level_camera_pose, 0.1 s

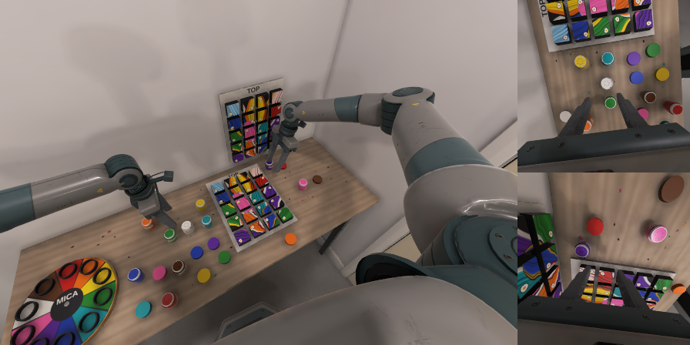R 66 667 604, -26 96 -14, 48 0 -88, 62. L -313 641 335, 9 99 5, 47 0 -88, 62. Base. Camera 1585, 0 77 64, 100 0 0
R517667401474596486548500412062 L422660334509599505547500412062 B500500500

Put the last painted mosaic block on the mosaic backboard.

R537664403479597489548500412062
